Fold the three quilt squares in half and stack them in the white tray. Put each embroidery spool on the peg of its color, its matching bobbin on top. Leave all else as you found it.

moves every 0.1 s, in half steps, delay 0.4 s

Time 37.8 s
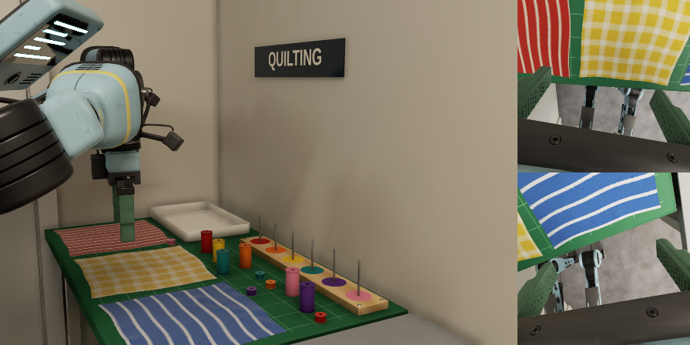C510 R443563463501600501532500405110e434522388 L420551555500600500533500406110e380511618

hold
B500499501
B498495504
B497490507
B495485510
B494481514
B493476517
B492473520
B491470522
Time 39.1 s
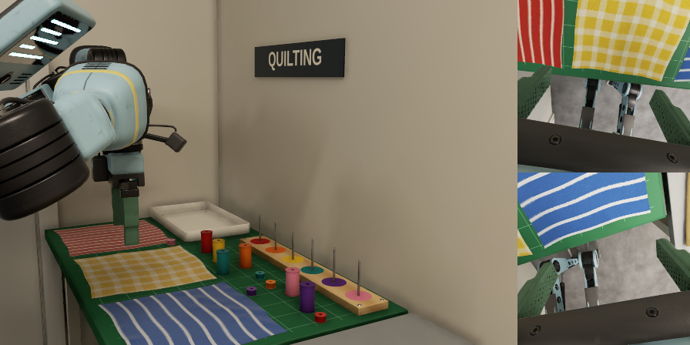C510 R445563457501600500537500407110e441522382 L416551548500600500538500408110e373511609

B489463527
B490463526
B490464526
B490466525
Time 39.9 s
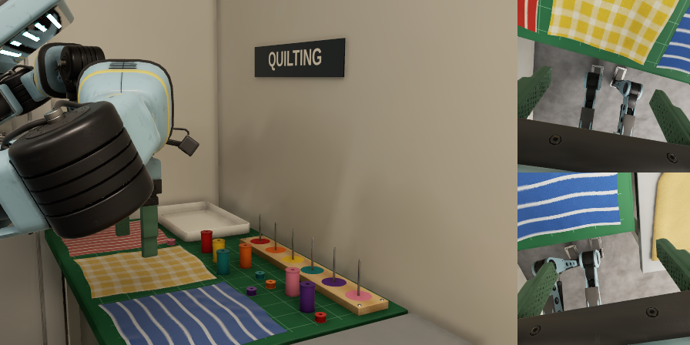C510 R452563444501600501551500414110e460522368 L410551529500600500552500414110e358511581

B495484511
B497489508
B498494505
hold
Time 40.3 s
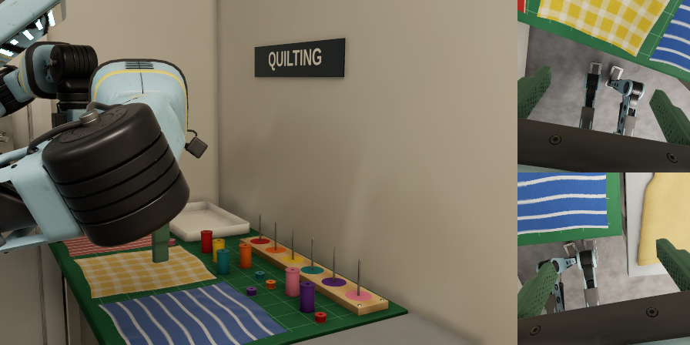C510 R456563438501600501557500418110e468522364 L408551519500600500558500418110e352511570

hold
hold
hold
hold
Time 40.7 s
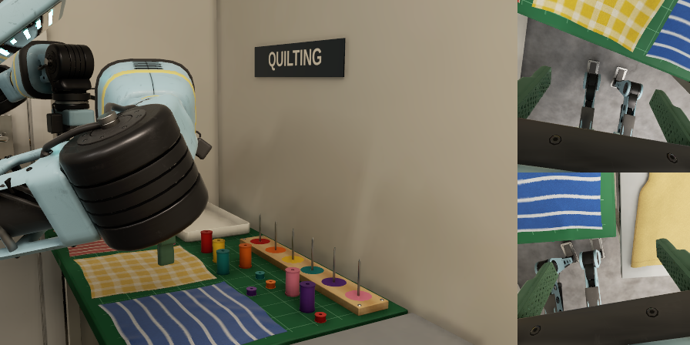C510 R458563436501600501559500419110e471522362 L407551516500600500560500420110e351511565

hold
R502506504500494500500 L509508496500494500500
R506512509500486500493 L519516493500486500493
R511518512500478500500 L528524489500478500500
R515522514500472500493 L532530487500472500494
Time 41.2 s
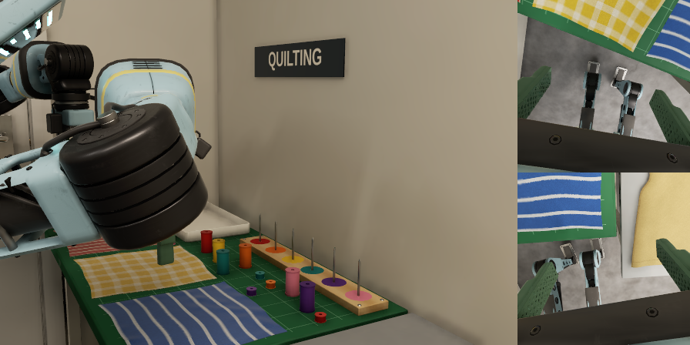C510 R458563436501600501559500419110e471522362 L407551516500600500560500420110e350511565

R514524516500468500500 L536534484500470500500
R514524518500468500495 L540536485500468500495
R514526518500468500500 L540536485500468500500
R516526517500468500494 L540534485499468497494e532502482
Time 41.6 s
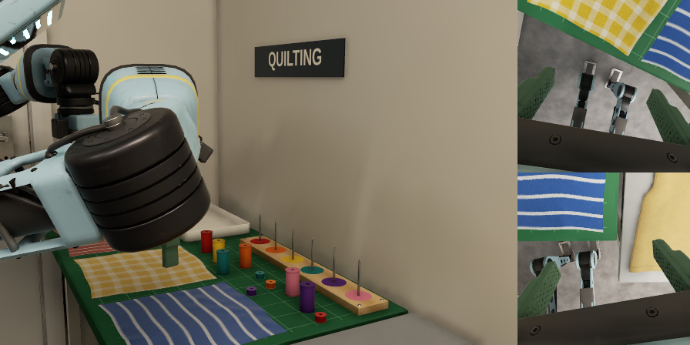C510 R459565437501600501566500425103e472523363 L411554515500600500567500426103e354511564

R516524517500468500500 L539534482501468498500e531500481
R516524517500466500495 L538534484500468500495
R516526517500466500500e505506515 L538536484500468500500
R514526518500468500495 L540536485498468499495
